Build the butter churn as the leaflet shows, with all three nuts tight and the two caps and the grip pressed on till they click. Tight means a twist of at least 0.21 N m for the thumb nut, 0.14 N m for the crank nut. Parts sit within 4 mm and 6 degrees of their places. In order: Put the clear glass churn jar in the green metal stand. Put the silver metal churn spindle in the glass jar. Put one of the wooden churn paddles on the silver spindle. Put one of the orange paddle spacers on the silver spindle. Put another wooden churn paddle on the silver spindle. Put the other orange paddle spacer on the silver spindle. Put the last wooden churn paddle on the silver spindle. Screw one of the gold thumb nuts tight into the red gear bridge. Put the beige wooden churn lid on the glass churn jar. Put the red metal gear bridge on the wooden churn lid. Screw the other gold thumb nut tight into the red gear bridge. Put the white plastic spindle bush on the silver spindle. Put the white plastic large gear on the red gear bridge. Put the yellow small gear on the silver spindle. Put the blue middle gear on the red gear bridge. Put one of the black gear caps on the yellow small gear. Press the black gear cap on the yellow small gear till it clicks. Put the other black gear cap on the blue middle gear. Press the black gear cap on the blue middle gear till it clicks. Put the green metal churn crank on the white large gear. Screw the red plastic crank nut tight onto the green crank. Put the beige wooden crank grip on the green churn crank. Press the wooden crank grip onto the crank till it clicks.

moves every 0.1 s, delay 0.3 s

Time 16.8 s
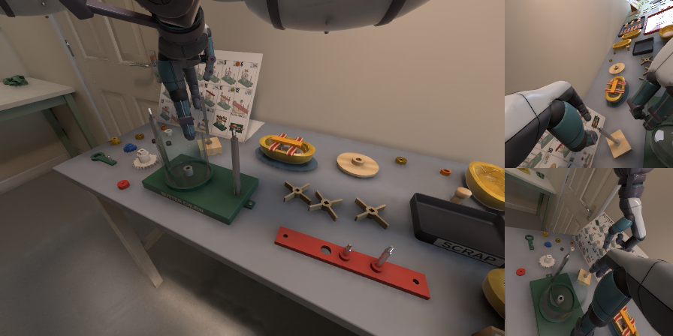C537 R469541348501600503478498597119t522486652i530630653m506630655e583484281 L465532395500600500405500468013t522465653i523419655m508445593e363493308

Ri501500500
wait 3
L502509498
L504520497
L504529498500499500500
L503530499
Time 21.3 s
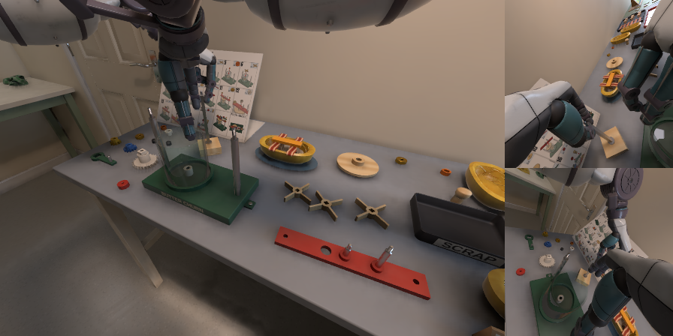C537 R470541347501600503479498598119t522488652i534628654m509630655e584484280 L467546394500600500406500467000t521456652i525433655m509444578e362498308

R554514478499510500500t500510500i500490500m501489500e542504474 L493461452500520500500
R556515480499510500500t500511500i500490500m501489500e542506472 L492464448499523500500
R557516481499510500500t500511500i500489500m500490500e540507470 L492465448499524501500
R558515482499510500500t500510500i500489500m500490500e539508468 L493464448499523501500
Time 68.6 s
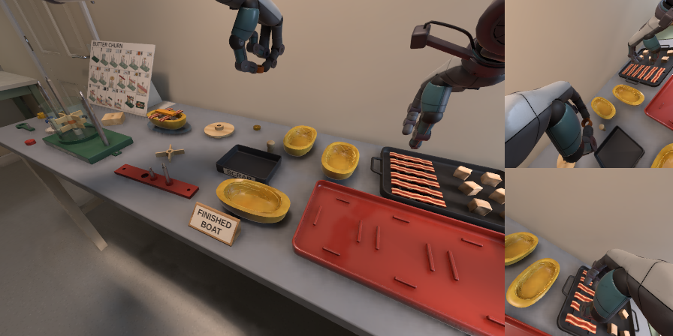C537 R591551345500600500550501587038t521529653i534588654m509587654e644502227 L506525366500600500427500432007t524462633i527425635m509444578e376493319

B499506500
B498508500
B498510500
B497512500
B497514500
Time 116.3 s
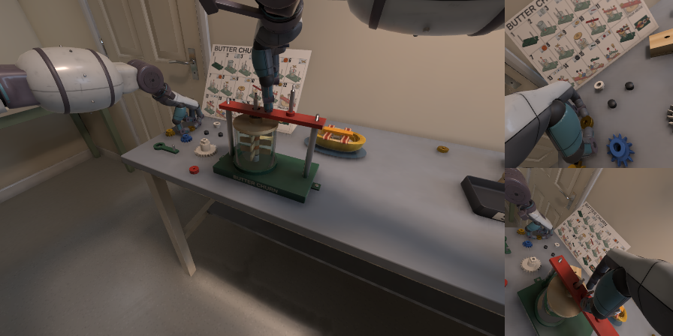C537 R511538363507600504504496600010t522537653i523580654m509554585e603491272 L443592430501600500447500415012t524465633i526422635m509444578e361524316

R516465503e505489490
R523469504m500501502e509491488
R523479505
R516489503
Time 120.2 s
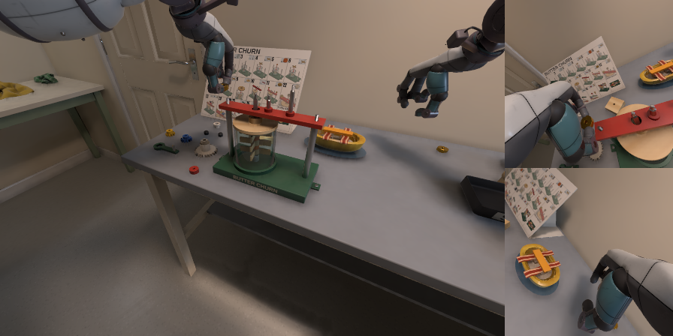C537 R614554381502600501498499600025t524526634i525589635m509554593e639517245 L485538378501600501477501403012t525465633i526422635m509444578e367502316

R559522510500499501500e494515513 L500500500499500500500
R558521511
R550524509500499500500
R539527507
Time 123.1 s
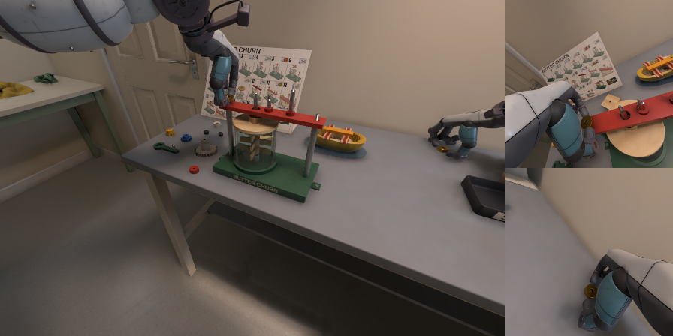C537 R662591390500600501495499600023t524527633i525588635m509554593e633540256 L486545376500600502479502402014t525466633i526420636m509444578e368502317

Ri500501501 L496501503t499500500m500500502
L489501507498500500500t499498500i499498500m500501507
L485501503m500502509
L485501492499500499500t500499500m500501508
L502500484m500500506
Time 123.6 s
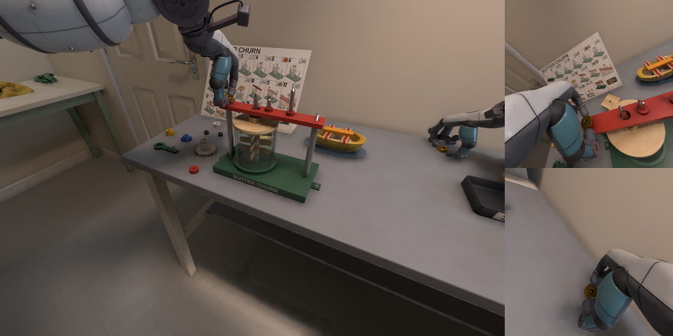C537 R662591390500600501495499600023t524527633i525588635m509554593e633540256 L486545376500600502479502402018t525469633i526418635m509444579e368502317

Ri499501501 L529499484m500500504
R501503500 L540499497m500500503e530479519
L531501513i501508498
L501500522
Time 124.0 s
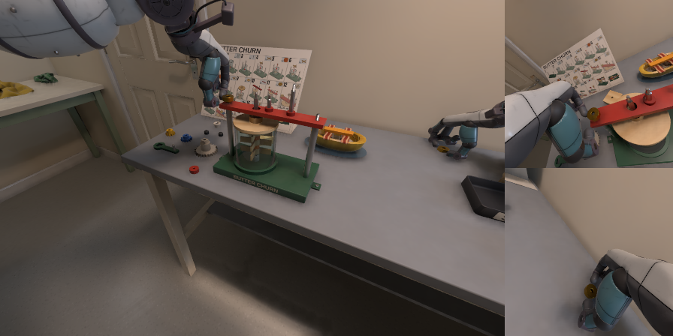C537 R662591389500600500495500600023t524527633i525589635m509554593e634540256 L482545374501600500479500402016t524467633i526416635m509446589e365504314

L468501520i500501500m500500501
L458501505
L469502489t494494499
L500503482
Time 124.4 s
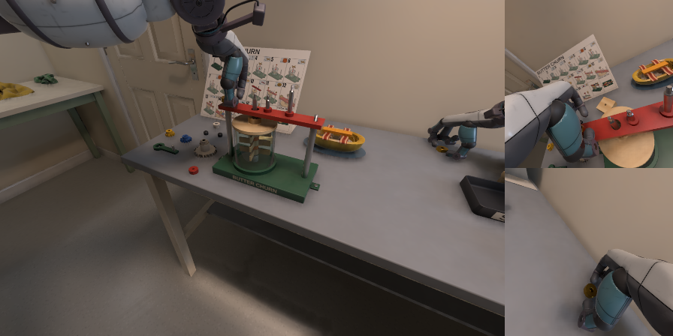C537 R661592390500600501495499600023t524527633i525588635m509554593e632540257 L491545377500600499479499402016t525467633i526417635m509446592e372499320

L533500482t499499500e520484512
L542499495e531479519
L531501512e526485516
L500500522i500504499e504501504
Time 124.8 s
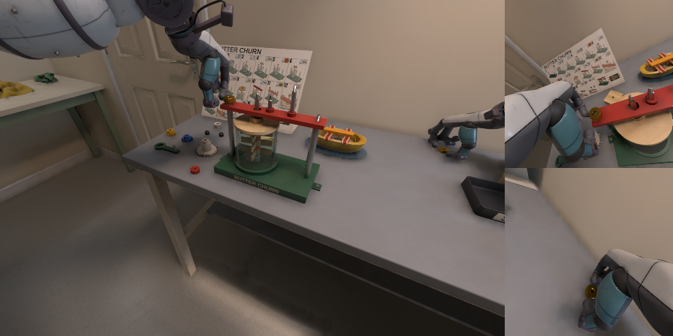C537 R662591389500600500495500600023t524527633i525588635m509554593e634540256 L482546374501600500479500402015t524467633i526417635m509446592e365504314

L468500521i500501500e480517490
L458501506
L469502489
L499503482t496496498
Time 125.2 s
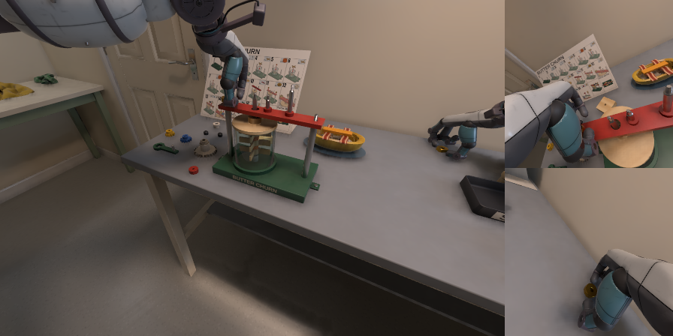C537 R661592390500600501495499600023t524527633i525588635m509554593e632540257 L491545377500600500479499402015t524467633i526417635m509446592e372499320

L533500482t499499499
L542499495e531478519
L531500512t501500500e526487517
L500500522i501504499
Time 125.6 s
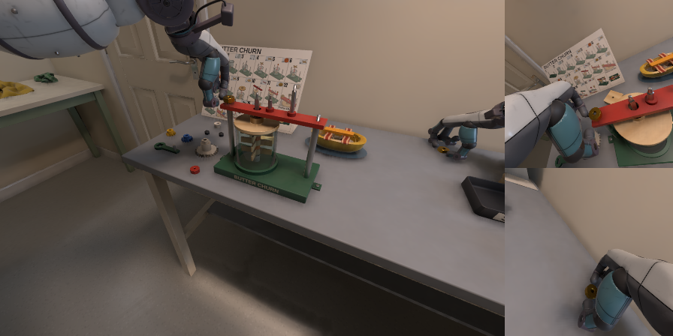C537 R662591389500600500495500600023t524527633i525588635m509554593e634540256 L482546374501600500479500402015t524467633i526417635m509446592e365505314

L467501521i500501499
L458501505
Ri499502501 L469502489t494496499i500499500
Ri500501500 L500504482t495496498
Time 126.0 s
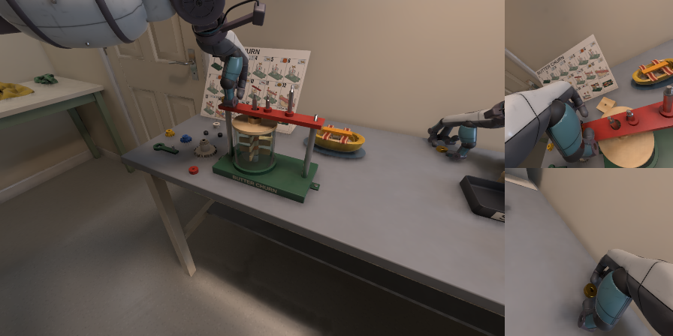C537 R661592390500600501495499600023t524527633i525588635m509554593e632540257 L491545377500600500479500402015t524467633i526417635m509446592e372499320

L533501482t499499500e520484512
L542499495e531479519
L531499512i501507498e526485516
Ri499501501 L500500522e505500504
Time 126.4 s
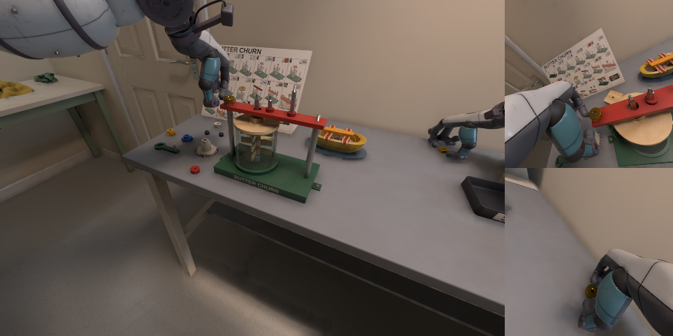C537 R662591389500600500495500600024t524527633i525589635m509554593e634540256 L482546374501600500479500402015t524467633i526417635m509446592e365505314

L467501521i500501500e480515489
L458501505e469522482
L469502489e474520484
L500503482t496496498
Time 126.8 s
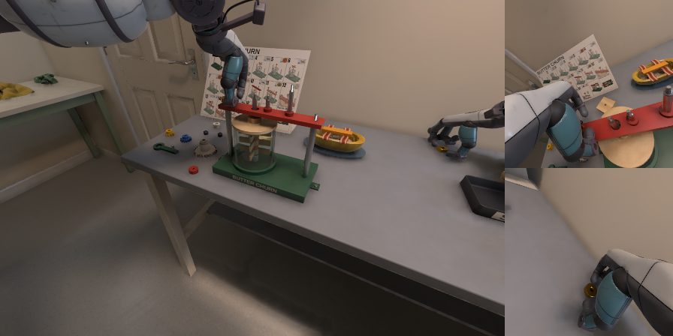C537 R661592390500600501495499600024t524527633i525589634m509554593e632540256 L491545377500600500479499402015t524467634i526417635m509446592e372499320

L533500482t499499499
Ri499500501 L542498495
L530500512
L500501522
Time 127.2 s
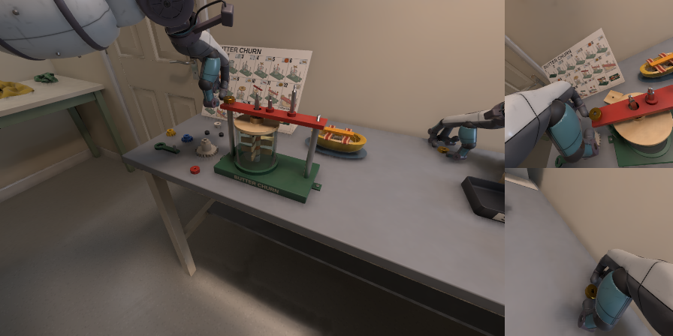C537 R662591389500600500495500600024t524527633i525589635m509554593e634540256 L482546374501600500479500402015t524467634i526417635m509446592e365505314

L468501520e480517490
Ri499501502 L458501505e470524483
L468502490t494497499e474520484
L499503482t495496498e495503496
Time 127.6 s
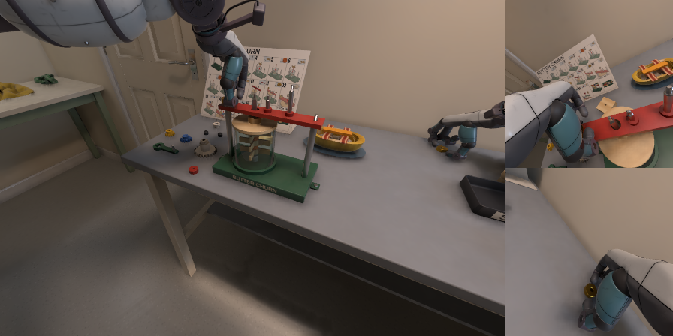C537 R661592390500600501495499600023t524527633i525588635m509554593e632540257 L491545378500600500479500402015t524466633i526417635m509446592e372499319

L533500482t499499500e519483511
L542499495e531477518
Ri499502500 L531500512e527484516
L500500522e505500504
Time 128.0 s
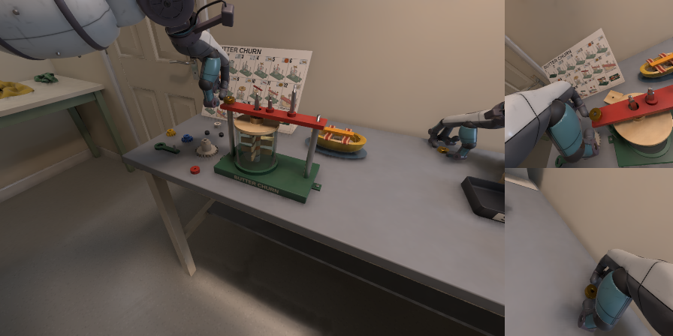C537 R662591389500600500495500600023t524527633i525588636m509554593e634540256 L482546374501600500479500402015t524467633i526417635m509446592e365505314

L467501521e480516489
L458501506e469522482
L468502489t494496498e474518483
L499504482t496496498e494502495
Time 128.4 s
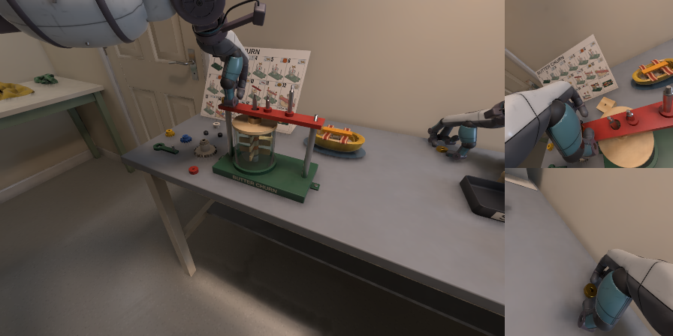C537 R661592390500600501495499600023t524527633i525588635m509554593e632540257 L491545377500600500479499402015t524466633i526417635m509446592e372499320

L533501482t499499499e520484512
L543498495
L531500512
L499500522
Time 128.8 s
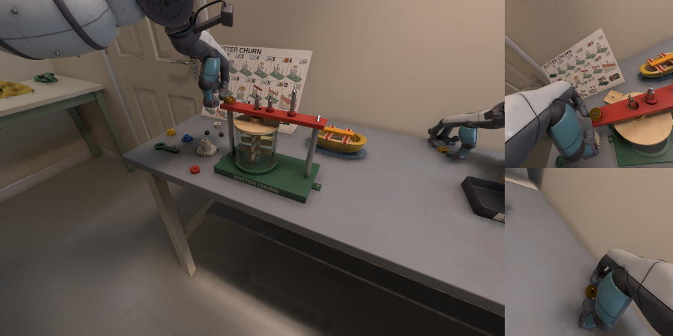C537 R662591389500600500495500600023t524527633i525589635m509554593e634540256 L482546374501600500479500402015t524467633i526417635m509446592e365505314

L467500521
L460501512
L472503509t494497499
Ri500500501 Lt493495498
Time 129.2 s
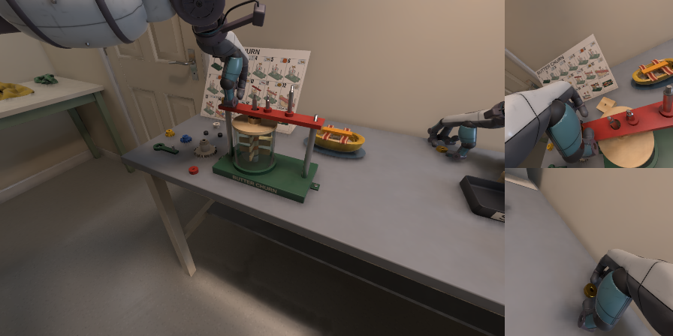C537 R661592390500600501495499600024t524527633i525589635m509554593e632540257 L491546377500600500479499402015t524466633i526417635m509446592e372499320

hold
Lt499500500
hold
Ri499502501
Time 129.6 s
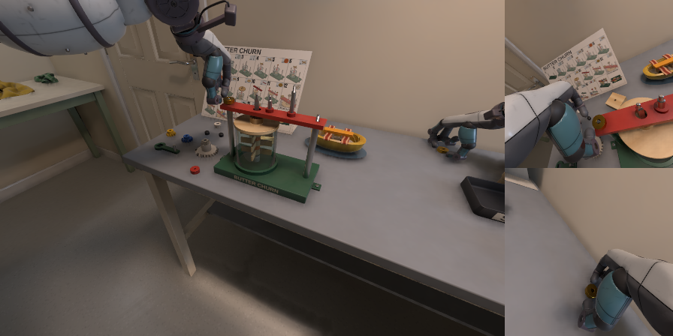C537 R662592389500600500495500600023t524527633i525588635m509554593e634540256 L481546381501600500479500402015t525467633i526417635m509446592e366504315

L500500501
L501500500
hold
hold
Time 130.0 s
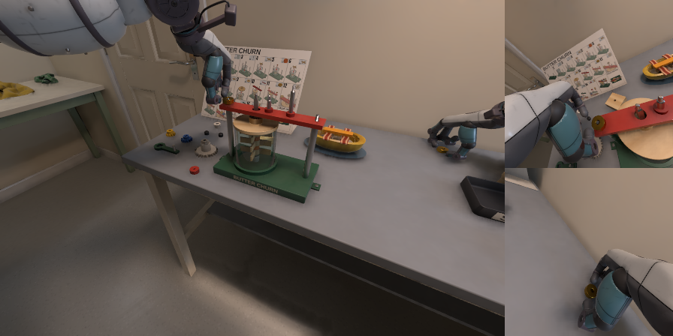C537 R662592390500600501495499600024t524527633i525589635m509554593e633540257 L481545381501600500479500402015t524467633i526417635m509446592e366504315

hold
L498500488
L499500476e493505495
L519499476e509495506
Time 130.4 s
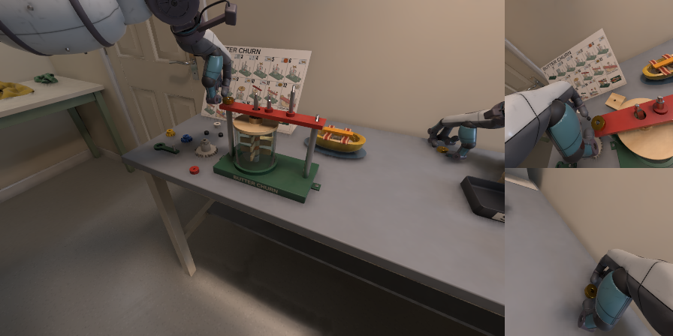C537 R662592390500600501495499600023t524527633i525589635m509554593e633540256 L481545380500600500479500402015t524467633i526417635m509446592e366504315

Ri499502501 L539500487
L539501505
L520501518i501509497
L484500522i500502499
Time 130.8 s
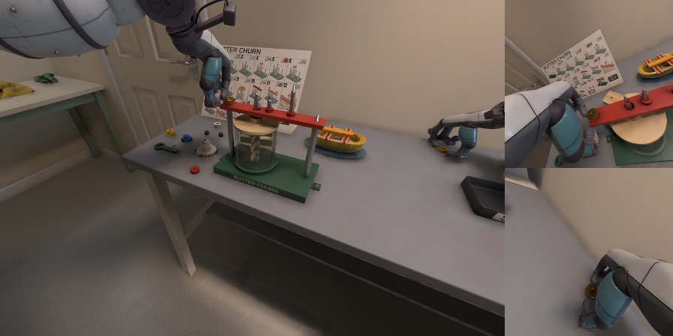C537 R662591389500600500495500600024t524527633i525589635m509554593e634540257 L483545374501600500479500402017t524467633i525413636m509446592e366504315

L459501514
L462501496
L478504483
L511503481t491497499e504498503
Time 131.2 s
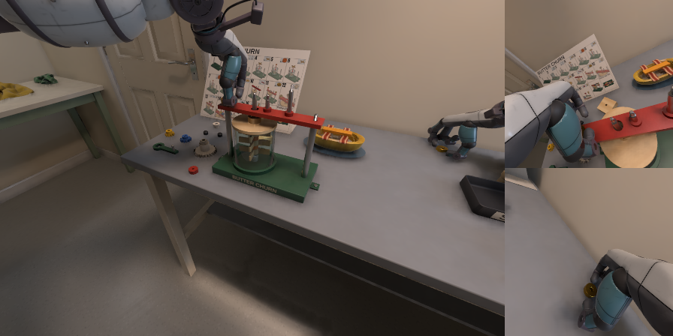C537 R661592390500600501495499600024t524527633i525589635m509554593e632540256 L490545378500600499479499402016t527468633i526418635m509446592e371499319

L539500488t498499500e527482517
L541500505e531480519
Ri500500501 L522500517t501500500i501509498e519491512
L485499521i500502500
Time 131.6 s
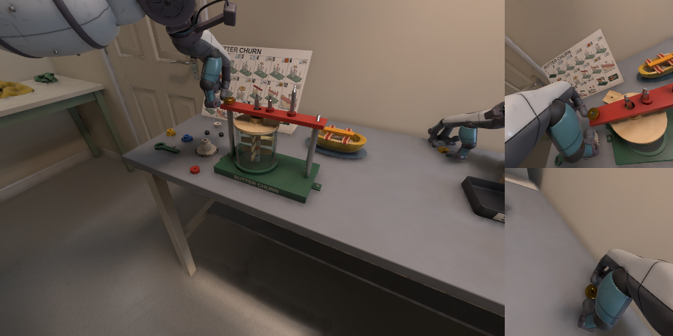C537 R662591389500600500495500600024t524527633i525590635m509554593e634540256 L483545373501600500480500402017t524467633i525414636m509446592e366504315

L459501514
L462501497
Ri499499501 L477503483
L508503481t486499499
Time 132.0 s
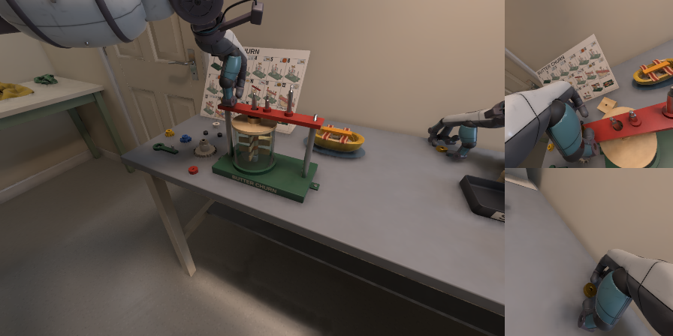C537 R661591390500600501495499600024t524527633i525589635m509554593e632540257 L490545378500600499479499402015t527467633i526418635m509446592e371500319

L537500488e526481516
L541500505t499500500e530481519
Ri500500499 L524500518t501500500i501508497e520491513
Ri500501500 L486500521e493508497
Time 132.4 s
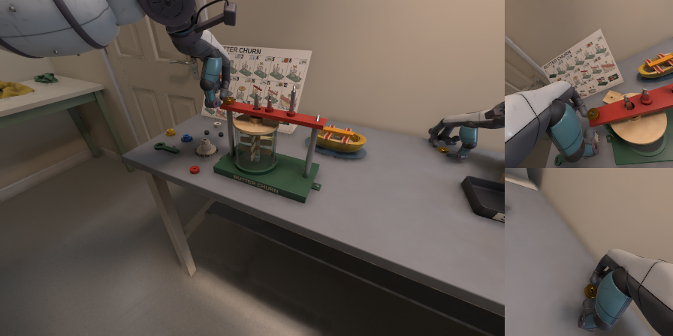C537 R662591389500600500495500600023t524527633i525588636m509554593e634540256 L483545373501600500480500402016t524467633i525415636m509446592e366503314

L459501514e474520485
Ri499502501 L461501496i500500501e471520482
L476503484t489500500e479513486
Ri499501501 L499504487t491498499e496502497
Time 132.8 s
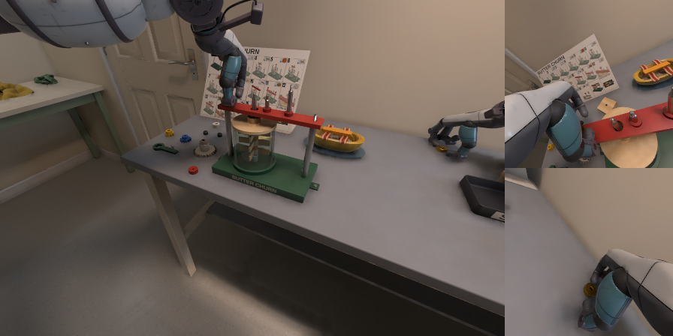C537 R661592390500600501495499600023t524527633i525588634m509554593e632540257 L490545378500600499479499402015t526467633i526417635m509446592e371500319

L520501497t496500500e514490509
Ri500500501 L521500504t498500500
L513501505i500501499
Li500502499
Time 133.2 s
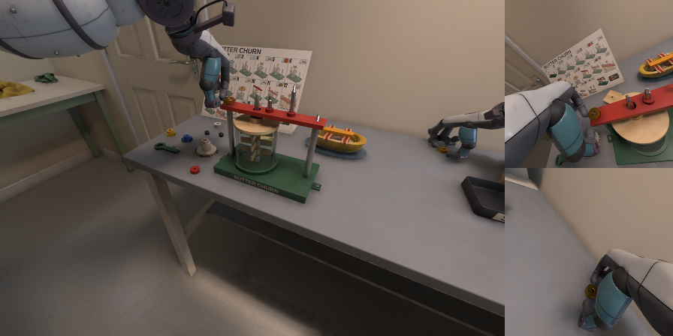C537 R662592390500600500495500600024t524527633i525589635m509554593e634540256 L482545374501600500479500402015t526467633i526417636m509446592e365505314

Li500501499
hold
hold
hold
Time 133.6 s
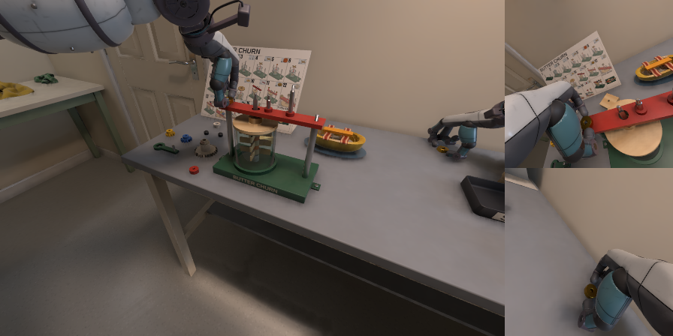C537 R662591390500600501495499600023t524527633i525589635m509554593e633540256 L487546376500600500479500402016t524467633i525417635m509446592e368502317

hold
L500500501
L500501502
hold
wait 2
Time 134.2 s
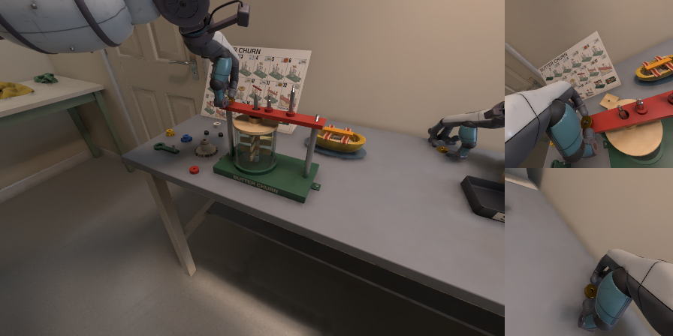C537 R662591390500600501495499600023t524527633i525589635m509554593e633540256 L487546376500600500479500402015t524467633i526417635m509446592e368502317

Li500503500
Li501505500
hold
Lt500496499i500502499
Lt501488496i501509496m500500497
Lt502481493i503515492m500501496
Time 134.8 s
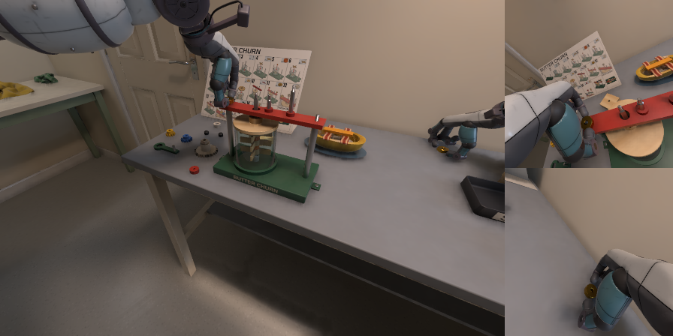C537 R662591390500600501495499600023t524527633i525589635m509554593e633540256 L487546376500600500479500402014t524467633i526420635m509446592e368502317

L500500501500503500500t502481492i503517491m500500496
L500500501500507500500i503516493m500500496
L500500501500510500500t501482493i503517493m500500496
L500500501500512500500t501481492i503518492m500500496
L500500502500512500500m500500496
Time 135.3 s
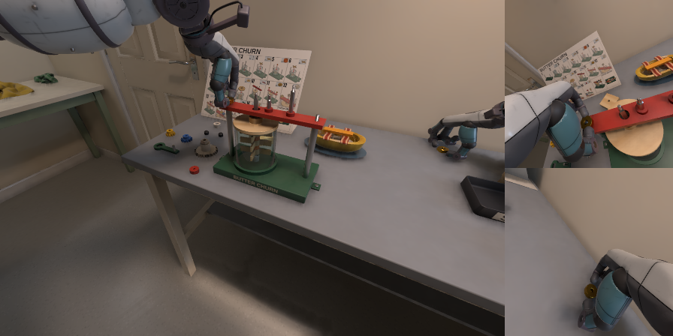C537 R662591390500600501495499600023t524527633i525589635m509554593e633540256 L486546376500600500477500403011t525464633i526421634m509446589e368502317

L500500502500512500500m500500496
L500500502499512500500
L500500502499512500500m500499497
L500500502500513500500
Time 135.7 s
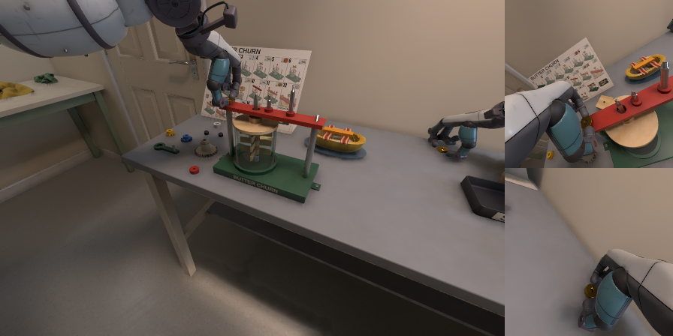C537 R662591390500600501495499600024t524527633i525589635m509554593e633540257 L487546376500600500462500407010t526464633i526421635m509446584e366504315

L500500502500513500500
L500501502500512500500
Ri499500500 L500501501499512500500e497508500
L500500501499513500500
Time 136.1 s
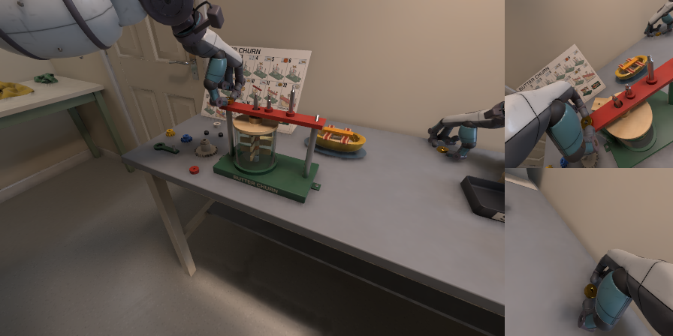C537 R662591390500600501495499600024t524527633i525589635m509554593e633540257 L487546376500600500447500415010t527463633i526422635m509445580e364507314

L501501501499513500500
L501501501500512500500
L501501501500512500500
L500501501499510500500t497483492m500499499
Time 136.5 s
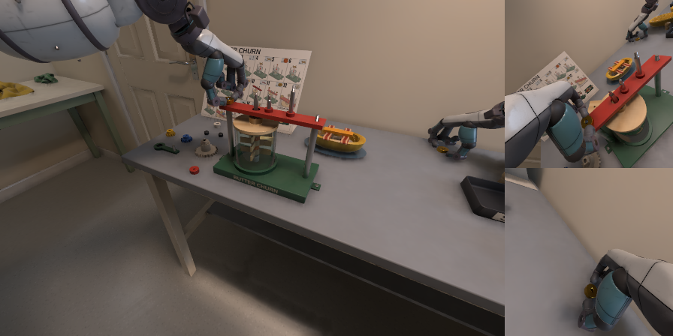C537 R662592390500600500495500600023t524527633i525589635m509554593e633540256 L487546376500600500433500426009t528463633i526422635m509445579e363509314

L500501501499506500500
Ri499500501
hold
hold
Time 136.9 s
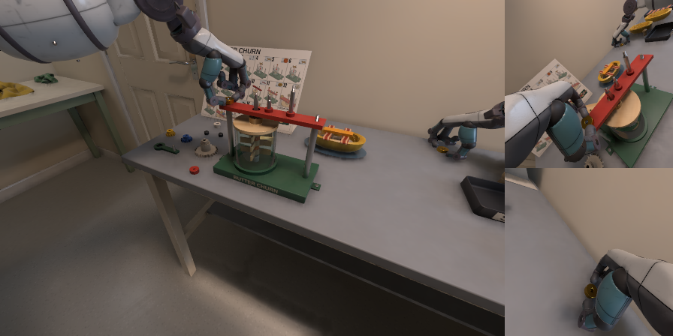C537 R662592390500600500495500600024t524527633i525589635m509554593e633540257 L487546377500600500422500437010t529463633i526421635m509444579e362510314

hold
Lt495483493i504518491
L501501500
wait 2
Rt500503500i500497500
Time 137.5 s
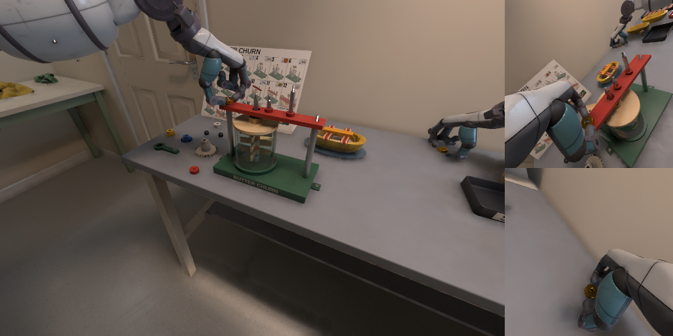C537 R662592390500600500495500600023t524527633i525589635m509554593e633540257 L487546377500600500422500438010t529463633i527421635m509444578e362510314

Rt500505500i500495500
hold
Rt500503500i500495500
Ri500496500
Rt500502500i500496501
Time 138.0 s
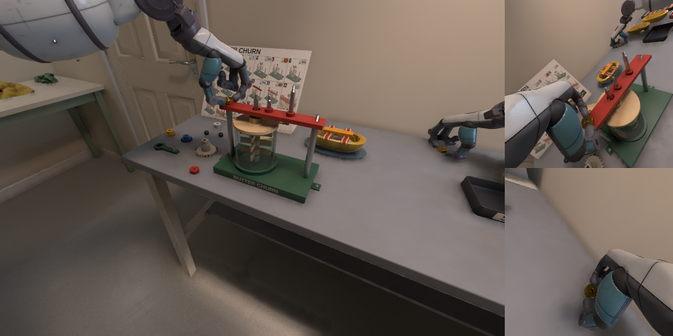C537 R662592390500600500495500600018t524531633i525585635m509554593e633540256 L487546377500600500422500438010t529463633i528421635m509444578e362510314

Rt500502500i500496501
Rt500499500i500500501
Rt500501499i500498499m500500499 Lt494483492i502518490
Rt501504498i501496498m500499496
Rt501506498i501495498
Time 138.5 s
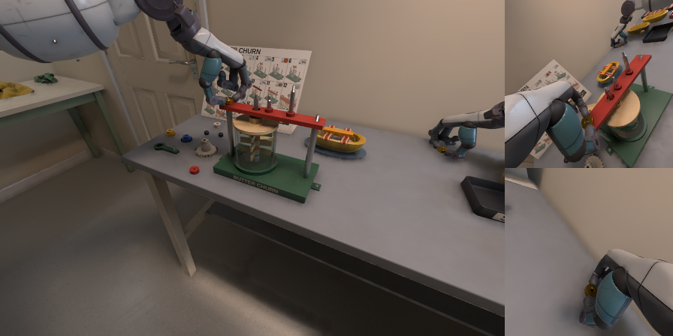C537 R662592390500600500495500600014t524533633i526581635m509554593e633540257 L487546377500600500422500438010t529463633i528421635m509444578e362510314

Rm500500496
Rt500506498i501494498m500500496
Rm500500496
Rm500500496
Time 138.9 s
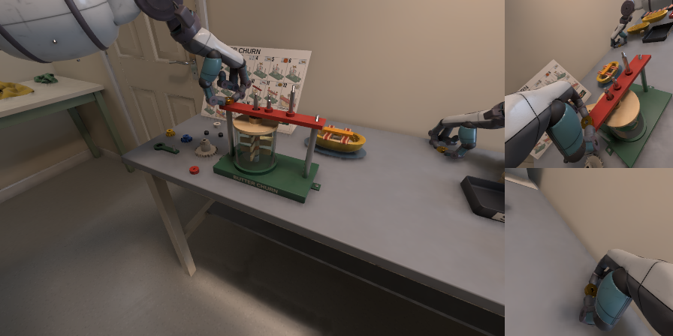C537 R662592390500600500495500600012t524534633i526580634m509553589e633540257 L487546377500600500422500438010t528463633i526421635m509444578e362510314

Rm500500496
hold
R500495500m500500497 Lt497491497i502510496
R500484500 Lt500499500i500501500
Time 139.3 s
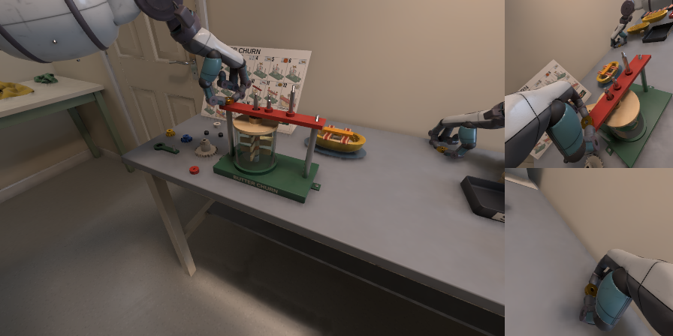C537 R662592389500600500495500600011t524535632i526580634m509554584e633540257 L487546377500600500422500438010t528463633i526421635m509444578e362510314

R496469499i501493498m500501498 Lt500501500i500499500
R489456497500501500500 L500502500
R477453493m500502499 Lt499500500
R464457489500502500500e514475480 Lt499501500i500499500
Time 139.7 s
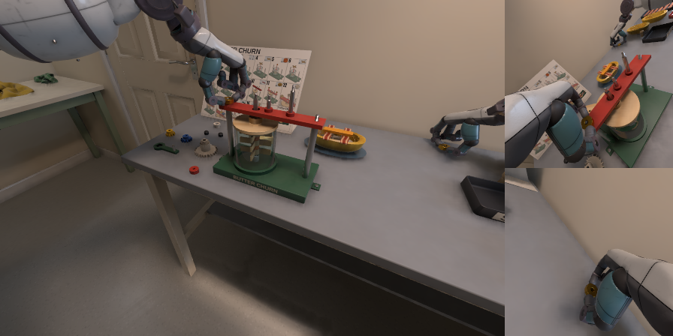C537 R662588389500600500495500600011t524535632i526580634m509554580e633539256 L487546376500600500421500438012t529465633i526421635m509444578e362510314

R453467485500503500500e516477476 Lt499505500i500495500m500500501
R447475482500504500500e515482475 Lt497507500i499493500m500501506
R443482480499503501500e512487478 L499495501t496506500i499493500m500500507
R441484481499503501500e508487483 L499484501t497501500i499494500m500500507
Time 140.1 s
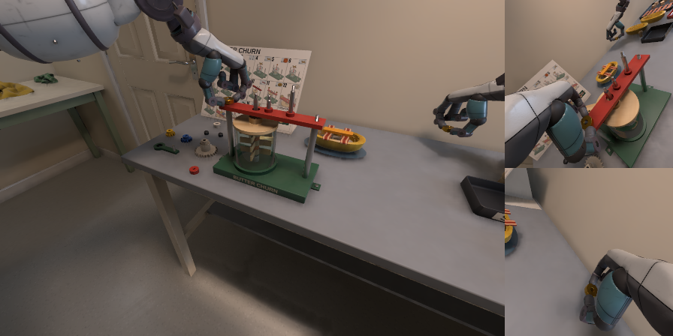C537 R650569386501600500498500600012t524535633i526580635m509556579e637530251 L487546376500600500421500439014t528466633i526419635m509444578e362510314

R441485481499503501500e505487487 L498476507i500499500m500500507
R441482481500504501500e502485492 L495471517i500501500m500501506
R442484480499504501500e500485495 L492476522t500499500i500502500m500501505
R442484481499503501500e498484498 L493484521
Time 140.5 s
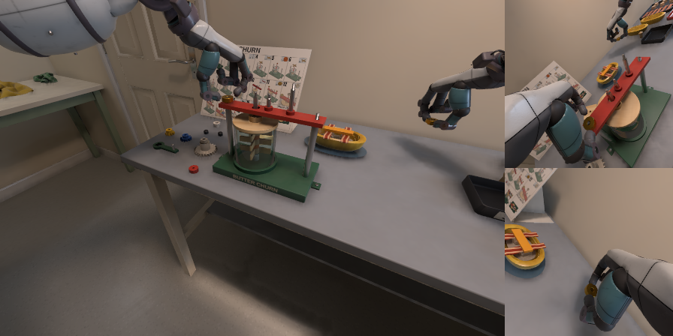C537 R626561377501600500503500600012t524535633i526580635m509556579e642522241 L486541377500600499421500439024t524472633i525411635m509444587e362509314

R442485482499503501500e496485501 L495493514
R441483482500503501500e493483506 L498496506
R441484481499503500500e492483507
R441483480499504500500e489482511
